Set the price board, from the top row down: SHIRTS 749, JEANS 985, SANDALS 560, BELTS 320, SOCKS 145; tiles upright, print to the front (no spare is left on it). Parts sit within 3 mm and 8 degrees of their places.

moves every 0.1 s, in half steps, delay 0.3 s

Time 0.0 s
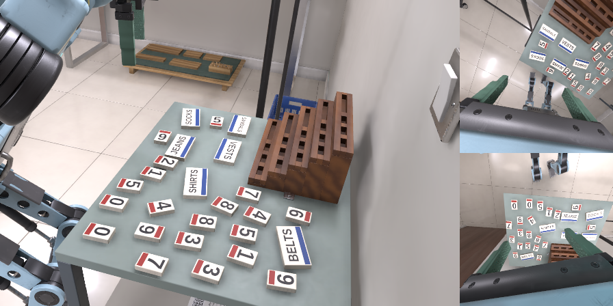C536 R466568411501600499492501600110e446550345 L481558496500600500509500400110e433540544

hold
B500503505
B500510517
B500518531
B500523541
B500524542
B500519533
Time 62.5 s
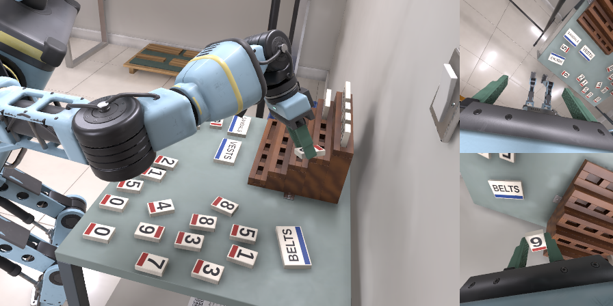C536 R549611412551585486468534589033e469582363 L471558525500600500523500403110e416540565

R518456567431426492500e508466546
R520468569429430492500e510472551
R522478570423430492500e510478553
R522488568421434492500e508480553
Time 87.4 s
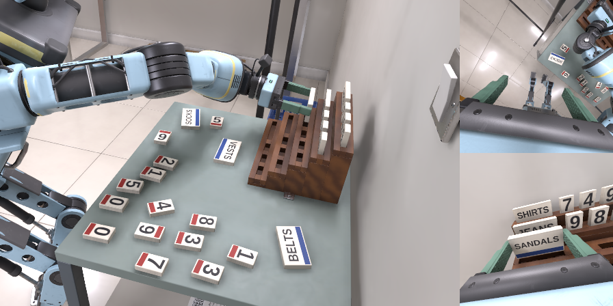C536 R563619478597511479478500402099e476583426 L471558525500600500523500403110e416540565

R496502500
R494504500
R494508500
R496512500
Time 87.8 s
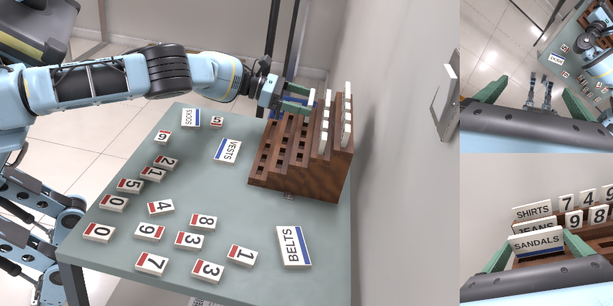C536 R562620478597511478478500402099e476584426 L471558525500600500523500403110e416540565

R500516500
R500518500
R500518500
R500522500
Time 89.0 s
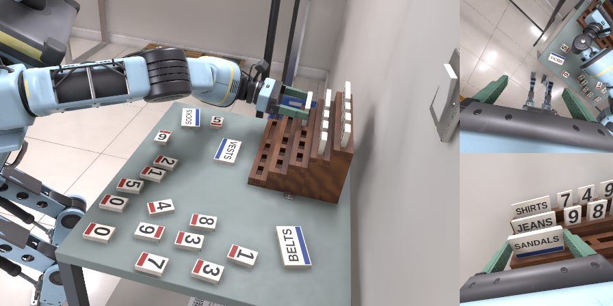C536 R561622478597509478478500402099e476586427 L471558525500600500523500403110e416540565

R500478500
R500486500
hold
hold
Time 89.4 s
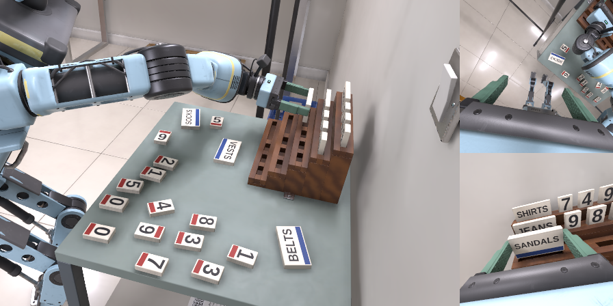C536 R561619478597511478478500402099e476584426 L471558525500600500523500403110e416540565

hold
R502506500
R506514500
R506520500
R502522500
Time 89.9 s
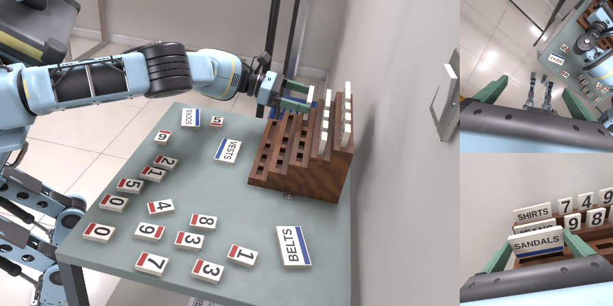C536 R561618478597511478478500402099e476583425 L471558525500600500523500403110e416540565

R500520500
R500520498
R500518498
R500514500e499504506
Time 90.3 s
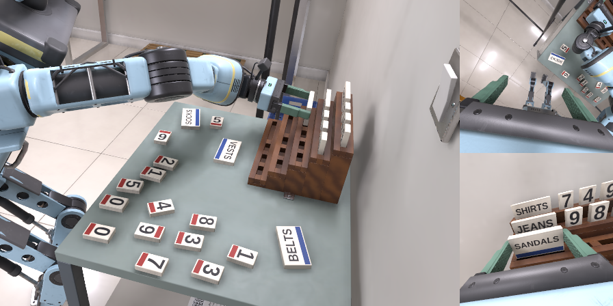C536 R562622478597511478478500402099e476586426 L471558525500600500523500403110e416540565

Re499500506
hold
R500500500500500502500
hold
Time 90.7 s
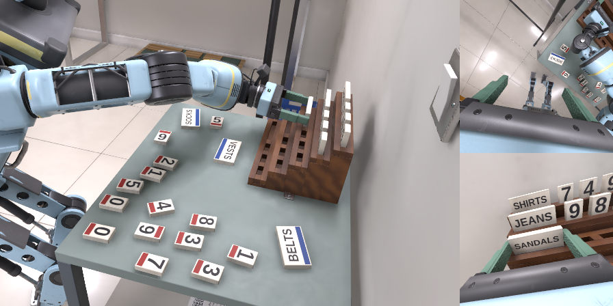C536 R562626478597510478478500402099e476588427 L471558525500600500523500403110e416540565

R500500500500500500510
hold
hold
hold
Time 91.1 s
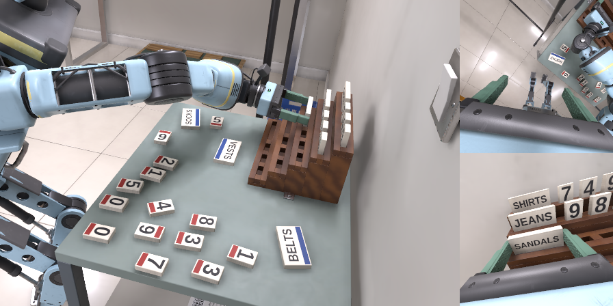C536 R562626478597511478478500402107e476588427 L471558525500600500523500403110e416540565

R498500500
R488494503
R478486504504500500500
R464480507524504502500
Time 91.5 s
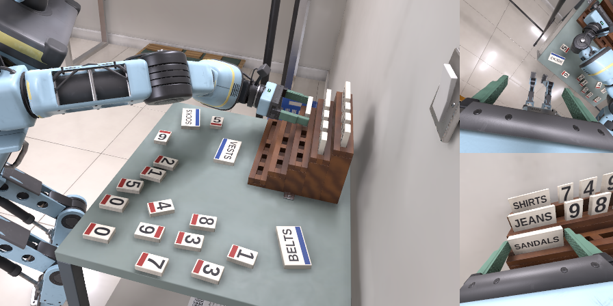C536 R562626478597511478478500402109e476588427 L471558525500600500523500403110e416540565

R453478510547512504500
R453480510573520506500e503490484
R456490508591528507500e505502484
R458496507597536506500e505514492
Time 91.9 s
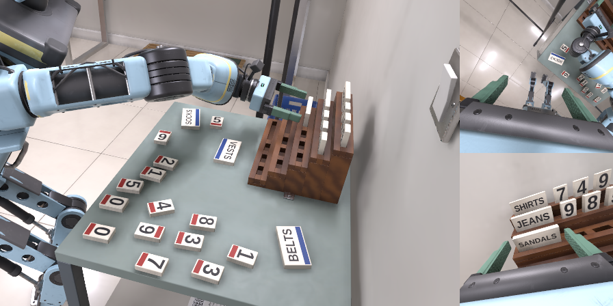C536 R556622479596515478476512404109e477585425 L471558525500600500523500403110e416540565

R458500507595542506500e503518494
R458498507593546504500
R457500510591552503500
R453508510587558503500
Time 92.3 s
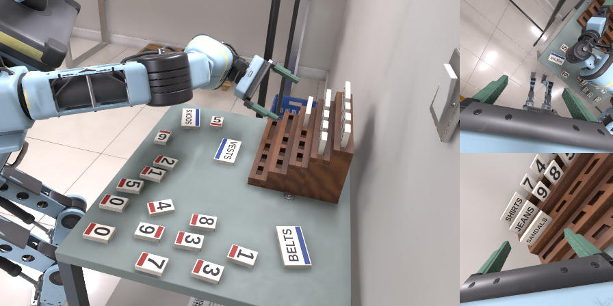C536 R546620481589536474455567440109e477585422 L471559525500600500523500403110e416540565

R451506512585564503500
R449508512580568501500
R449508512576572502500e496524518
R449510512570576502500
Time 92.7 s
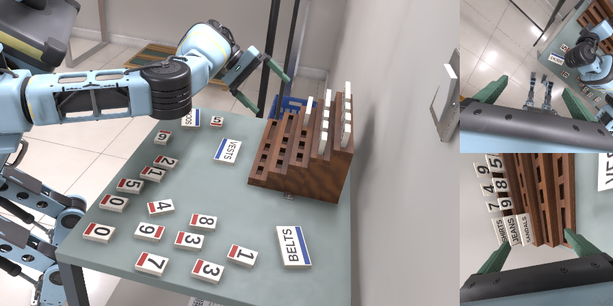C536 R536621483577558472445582516109e478591422 L471558525500600500523500403110e416540565

R451510514566580503500
R453512514558580501500e494502519
R455512514554582502500e497478510
R455510514550588502500e497470510
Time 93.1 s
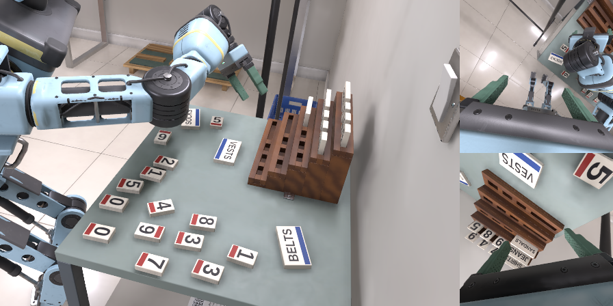C536 R523623486557577472480546586109e476599428 L471558525500600500523500403110e416540565

R455514514547592504500e497476512
R459512513541598505500e495480514
R463512513537600505500e495488514
R465514513531602505500e495492514
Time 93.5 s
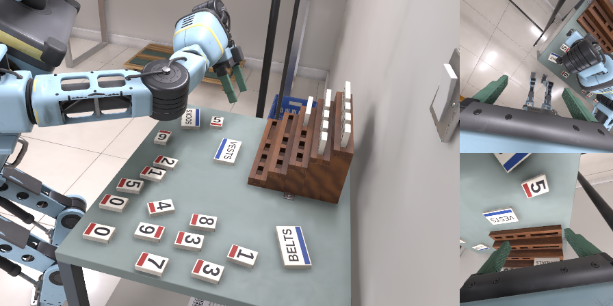C536 R514625489540587473533514593109e476595430 L471558525500600500523500403110e416540565

R469516513523600506500e493490513
R477518512517590507500e495478508
R483516511510578505500e495468506
R489516507504556504500e494476502
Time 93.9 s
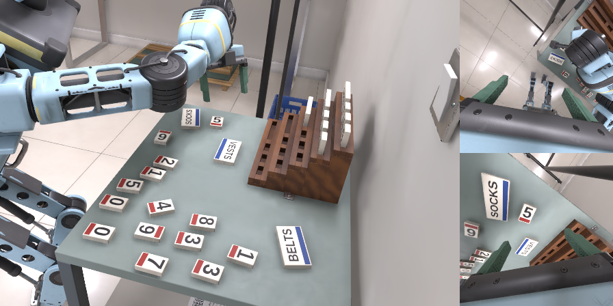C536 R505629492513596475593497537109e474592434 L471558525500600500523500403110e416540565

R492514505502532504500e496486498
R496512502502514502500e500494498
Re500494496
R500504500500500500500
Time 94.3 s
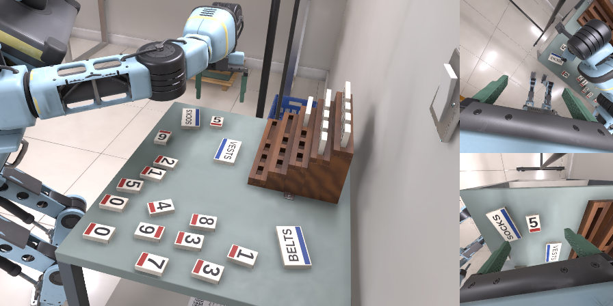C536 R503632494501597477600499496109e474587435 L471558525500600500523500403110e416540565

hold
hold
hold
R500504498500500500460
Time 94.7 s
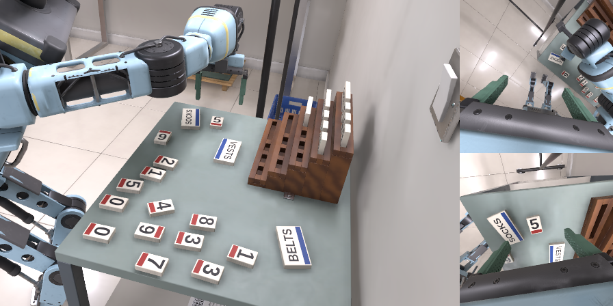C536 R502633494499597477600499492109e473586435 L471558525500600500523500403110e416539566

R498510498500500500460
R498516498500500500460
R500522498502500498460
R500528498502498498466
R498534498
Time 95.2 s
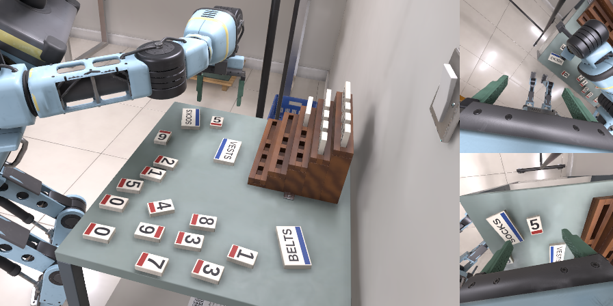C536 R502635494499597478600499492092e474587434 L471558525500600500523500403110e416539566

R498538500
R500538500
R500538500
R500534500
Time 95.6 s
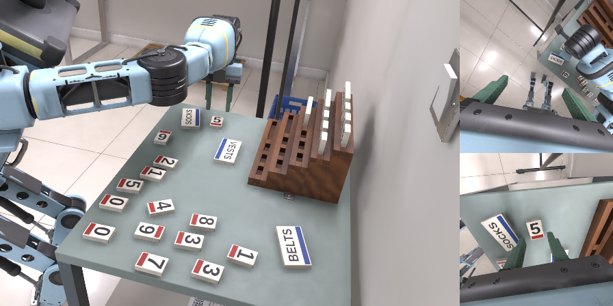C536 R502642494500598478600498493044e475591433 L471558525500600500523500403110e416539566

R500526500
R500516500
hold
R500506500
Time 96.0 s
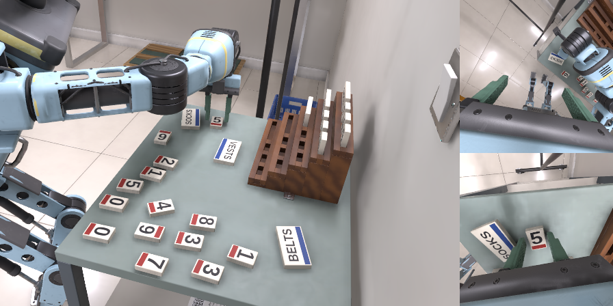C536 R502649494500598478600498493044e475595432 L471558525500600500523500403110e416539566

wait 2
R500506500500500500460
R500506500500500500460
R502506500500502498460
hold
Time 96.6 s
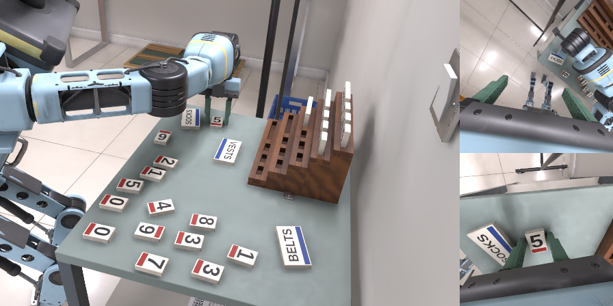C536 R502650494500598479600498493044e475596432 L471558525500600500523500403110e416539566

R504498500
R504486500e502484504
R506466496498484498500
R509448487496458496500
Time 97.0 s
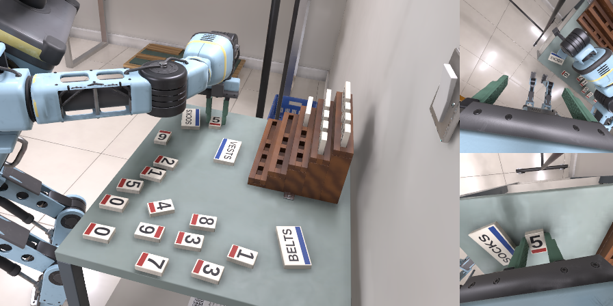C536 R501650494500598479600499493033e475596432 L471558525500600500523500403110e416539566

R516444481494432495500
R522454476488410495500e506460473
R528460472482402496500e505460469
R531462467476398496500e505462465
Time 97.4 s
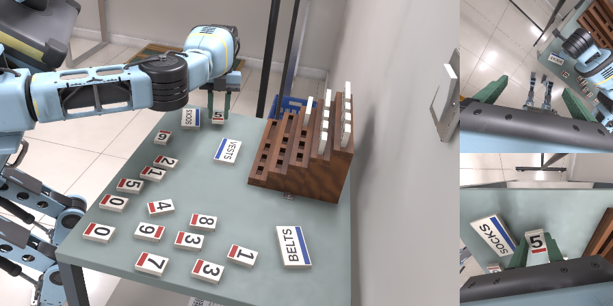C536 R503644492505597477600497507033e475591431 L471558525500600500523500403110e416540565

R533464467470400496500e503466464
R537462465466402497500e503468466
R541462462460404497500e501466466
R545462464454406498500e497462468
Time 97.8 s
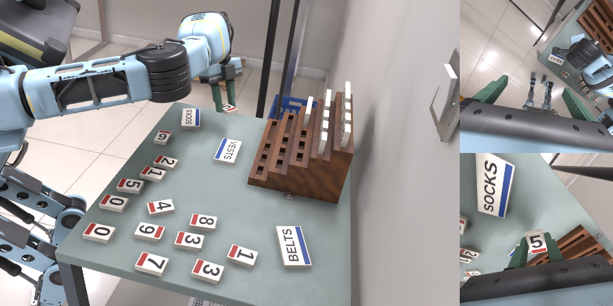C536 R509634486526593475569500572033e477582424 L471558525500600500523500403110e416540565

R547464462448410498500e496464470
R549464462444414499500e496468470
R551466464438416497500e494468470
R553466463434418497500e492466473
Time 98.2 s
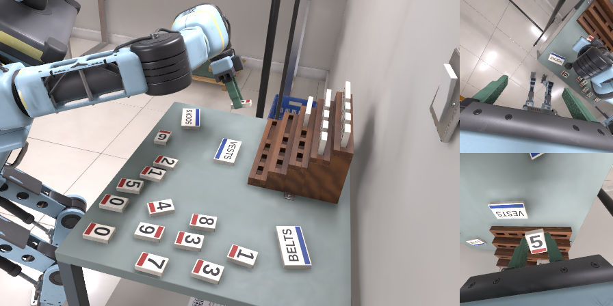C536 R518626478546585474504527596033e477575416 L471558525500600500523500403110e416540565

R553470465430422498500e492472477
R553472467424426498500e490472479
R552476470422432498500e491474485
R550478472417436497500e489474489
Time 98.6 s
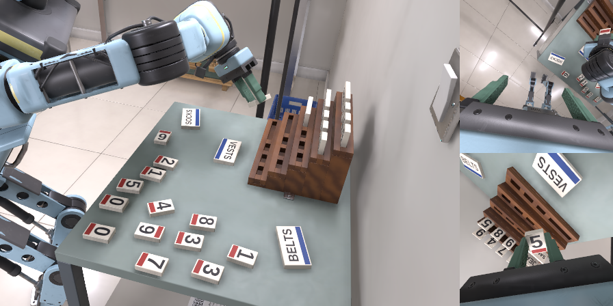C536 R529618470565571473452565558033e475567410 L471558525500600500523500403110e416540565

R548484474413440497500e497492488
R546490478409444497500e507514483
R545498480407448496500e511524485
R541506483405454496500e509524491
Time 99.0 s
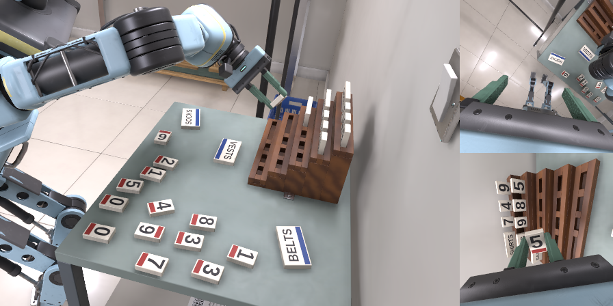C536 R541613463580554473441579482033e473562406 L471558525500600500523500403110e416540565

R537514487409462495500e511532493
R535522489421472494500e514540497
R529528492442480497500e510532499
R522530494466490499500e506524501
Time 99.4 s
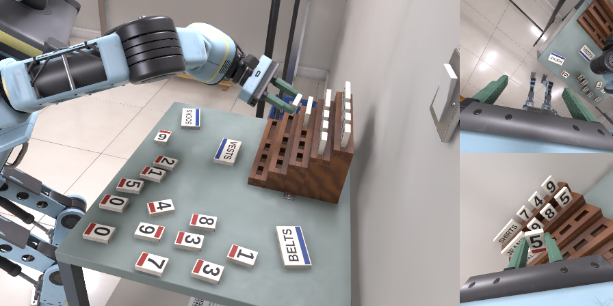C536 R550612458591534476462542417033e475565404 L471558525500600500523500403110e416540565

R512522497486496499500e506522498
R504512500e506520496
R502506498e503514492
R500502498
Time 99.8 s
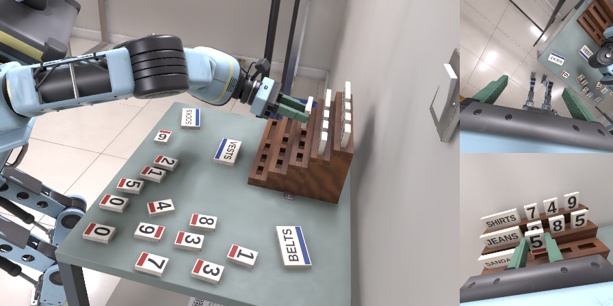C536 R557618457595521478477500403033e477573404 L471558525500600500523500403110e416540565

hold
hold
hold
R500504500
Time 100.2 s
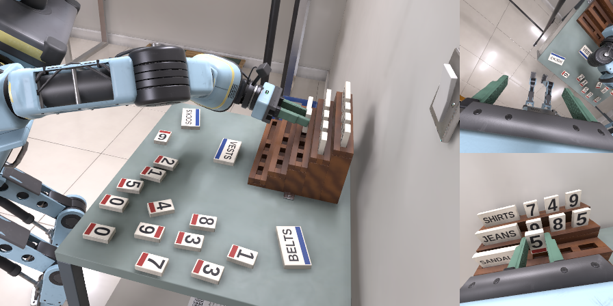C536 R557619456595521478478499402033e478576403 L471558525500600500523500403110e416540565

R500510500
R500514500
R500516500
R500520500
R500522500
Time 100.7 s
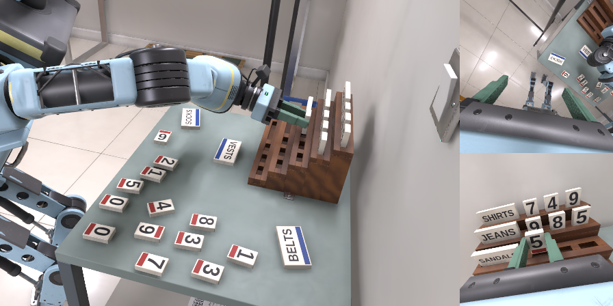C536 R557621456595521478478499402033e478576403 L471558525500600500523500403110e416540565

R500518500
R500512500
hold
R498502500
